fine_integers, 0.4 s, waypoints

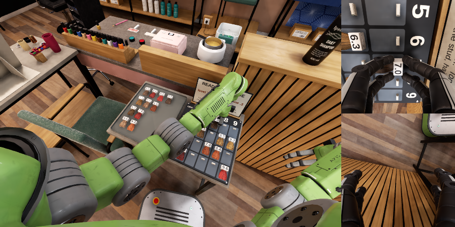R 357 -504 75, 0 0 -100, 0 100 0, 126, tips 18 -74 147, 18 74 147, -18 74 147, -18 -74 147. L 534 -152 36, 0 -1 -100, 96 -27 0, 13, tips 19 14 146, 18 -15 147, -18 -15 146, -18 15 146. Base. Head 10 56. Camera 103 10 687, 54 10 -83, 18 -98 0
35680,-50429,7504,-9,-31407,-31,12610,1846,-7383,14667,1842,7364,14673,-1842,7364,14674,-1842,-7365,14673,53355,-15179,3576,24943,18982,-90,1315,1876,1416,14636,1842,-1499,14656,-1842,-1481,14599,-1842,1492,14630,0,0,0,1811,9824

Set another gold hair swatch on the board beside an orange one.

35692,-50431,7498,-9,-31417,-17,12610,1846,-7381,14669,1842,7362,14675,-1842,7362,14675,-1842,-7362,14675,53341,-15217,2845,24942,18983,-100,1511,1877,1526,14652,1842,-1657,14658,-1842,-1602,14613,-1842,1626,14622,-1,-7,0,1805,9824
